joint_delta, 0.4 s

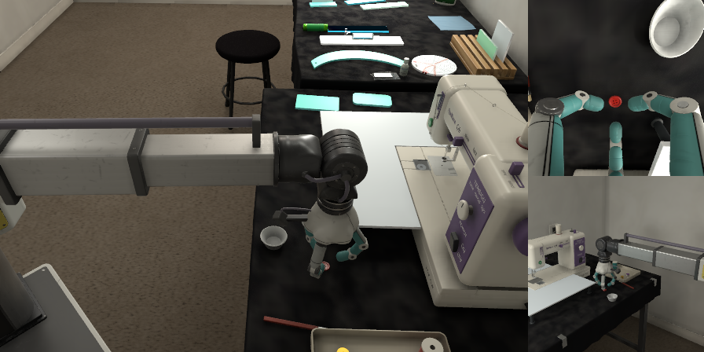R joints -48 176 176 0 -90 -60, 577 589 756, -1 0 -100, -31 95 0, 38, tips 0 -27 133, 24 13 132, -24 13 132. Torso joints 523. Camera 878 146 1416, -55 52 -65, 68 73 0

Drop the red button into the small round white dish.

R500500500500500500501t500500500i500500500m499500500 T494
